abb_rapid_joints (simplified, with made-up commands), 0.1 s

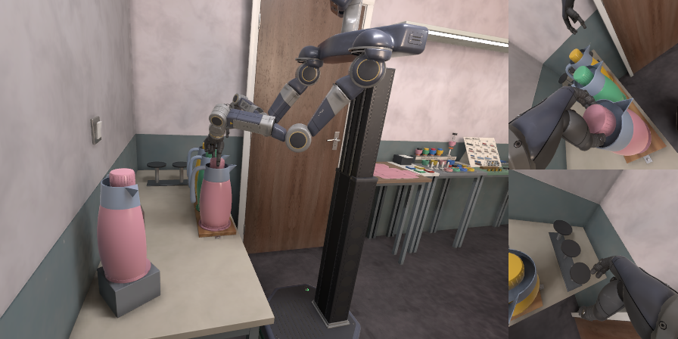R joints 17 38 56 83 -16 -71 -26, 404 -602 350, 0 1 -100, 65 -76 -1, 68, tips 15 5 124, 24 89 125, 6 88 125, -10 40 66, -21 39 60. L joints -30 42 5 54 30 -79 -65, 497 -130 318, 0 0 -100, -1 100 0, 53, tips 14 -12 124, 24 -80 125, 6 -80 125, -10 -43 56, -22 -42 51. Torso joints 830. Base. Camera 668 1004 635, -28 -92 -29, -96 27 8
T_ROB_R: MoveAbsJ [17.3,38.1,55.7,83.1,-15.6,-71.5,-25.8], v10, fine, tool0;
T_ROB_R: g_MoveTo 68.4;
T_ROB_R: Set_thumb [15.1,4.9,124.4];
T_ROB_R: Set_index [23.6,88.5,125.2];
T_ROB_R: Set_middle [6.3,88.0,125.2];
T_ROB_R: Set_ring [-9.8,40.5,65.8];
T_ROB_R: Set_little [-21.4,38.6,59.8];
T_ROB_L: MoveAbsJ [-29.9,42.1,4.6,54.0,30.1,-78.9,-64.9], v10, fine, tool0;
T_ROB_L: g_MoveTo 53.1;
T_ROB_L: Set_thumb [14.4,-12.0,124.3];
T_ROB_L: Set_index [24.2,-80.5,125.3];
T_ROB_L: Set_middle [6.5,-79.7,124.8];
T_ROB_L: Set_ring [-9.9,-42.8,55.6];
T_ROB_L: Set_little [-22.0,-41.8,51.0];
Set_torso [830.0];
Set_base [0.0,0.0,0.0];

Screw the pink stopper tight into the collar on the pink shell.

T_ROB_R: g_MoveTo 68.2;
T_ROB_R: Set_index [23.6,88.8,125.2];
T_ROB_R: Set_middle [5.8,88.3,125.2];
T_ROB_R: Set_ring [-9.8,40.4,65.2];
T_ROB_R: Set_little [-21.2,38.6,59.8];
T_ROB_L: MoveAbsJ [-29.9,42.1,4.6,53.8,30.1,-78.9,-64.9], v30, fine, tool0;
T_ROB_L: g_MoveTo 56.4;
T_ROB_L: Set_thumb [14.4,-10.1,124.4];
T_ROB_L: Set_index [24.2,-83.3,125.3];
T_ROB_L: Set_middle [6.5,-82.4,124.9];
T_ROB_L: Set_ring [-10.1,-42.3,55.6];
T_ROB_L: Set_little [-21.6,-41.9,51.0];
